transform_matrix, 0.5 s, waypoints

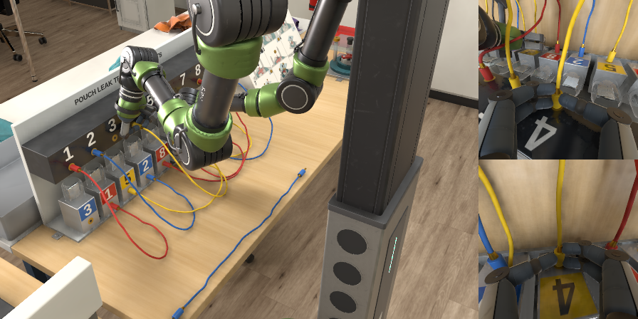R 558 -180 27, 27 16 -95, -11 98 14, 5, tips 0 -10 125, 12 12 130, -12 12 131. L 576 -25 204, 23 -38 -90, 6 93 -37, 4, tips 0 9 125, 12 -11 130, -12 -13 131. Base. Camera -337 856 971, 45 -68 -58, -85 -53 -2
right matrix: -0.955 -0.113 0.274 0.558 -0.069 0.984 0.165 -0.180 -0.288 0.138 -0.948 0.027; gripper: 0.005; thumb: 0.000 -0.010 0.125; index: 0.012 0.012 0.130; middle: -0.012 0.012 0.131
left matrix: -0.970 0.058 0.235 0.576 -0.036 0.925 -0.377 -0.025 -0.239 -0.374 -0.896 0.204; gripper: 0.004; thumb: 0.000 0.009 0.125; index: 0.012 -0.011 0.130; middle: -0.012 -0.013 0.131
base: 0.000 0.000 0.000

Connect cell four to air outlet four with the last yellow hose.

right matrix: -0.956 -0.110 0.273 0.561 -0.066 0.984 0.167 -0.180 -0.287 0.141 -0.948 0.027; gripper: 0.017; thumb: 0.000 -0.020 0.128; index: 0.012 0.020 0.130; middle: -0.012 0.020 0.130
left matrix: -0.970 0.055 0.237 0.578 -0.040 0.925 -0.377 -0.025 -0.240 -0.375 -0.895 0.203; gripper: 0.017; thumb: 0.000 0.020 0.128; index: 0.012 -0.020 0.130; middle: -0.012 -0.019 0.130
